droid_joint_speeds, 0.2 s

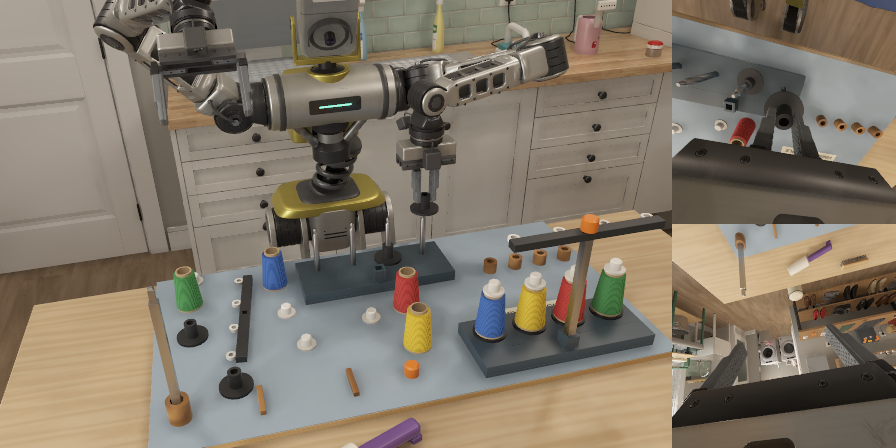R joints -16 137 44 91 112 -65 35, 516 -277 1358, 72 0 -70, 0 100 0, 110. L joints 117 44 -105 127 -72 82 -100, 326 137 1063, 1 0 -100, 0 100 0, 23. Torso joints 449. Base. Camera 1401 -266 1652, -85 17 -50, 22 98 -4

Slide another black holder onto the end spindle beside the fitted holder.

[0.00, 0.00, 0.00, 0.00, 0.00, 0.00, 0.00, 0.00, -0.12, -0.02, -0.08, 0.06, -0.17, -0.10, 0.07, 0.87, 0.000, 0.000, 0.000, 0.00]
